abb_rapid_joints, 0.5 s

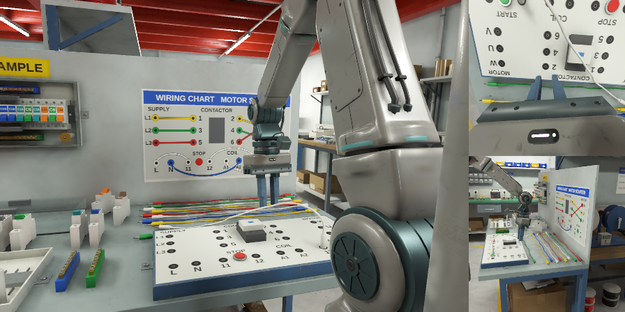R joints 8 15 -5 115 0 57 -11, 445 -92 79, -14 1 -99, 4 100 0, 21. Torso joints 473. Base. Camera -118 289 292, 88 -45 -14, -45 -89 2
MoveAbsJ [8.4,15.2,-4.8,115.5,-0.2,57.2,-10.9], vmax, fine, tool0;
g_MoveTo 20.7;
Set_torso [472.6];
Set_base [0.0,0.0,0.0];

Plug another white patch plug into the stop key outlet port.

MoveAbsJ [5.8,25.6,-7.8,102.0,19.4,75.4,27.8], vmax, fine, tool0;
